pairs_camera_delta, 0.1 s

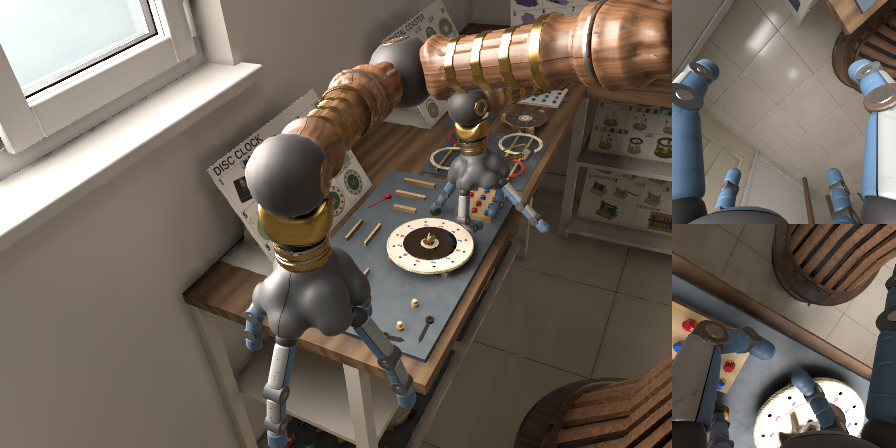R 342 -4 1338, 25 85 46, -69 49 -53, 36, tips 0 -28 162, 144 0 159, 0 28 163, -142 0 161. L -14 179 738, 11 80 59, 48 -56 67, 195, tips 0 110 179, 110 0 179, 0 -110 179, -110 0 179. Camera 867, -11 -80 -59

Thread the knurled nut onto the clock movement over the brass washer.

R: position x=-12 y=-5 z=+12 rotation rx=-0.5 ry=+0.4 rz=-0.3 grip=+1 thumb thumb_x=+0 thumb_y=+1 thumb_z=+0 index index_x=+2 index_y=+0 index_z=-1 middle middle_x=+0 middle_y=+0 middle_z=+0 ring ring_x=-5 ring_y=+0 ring_z=-6 | L: position x=+0 y=+0 z=+0
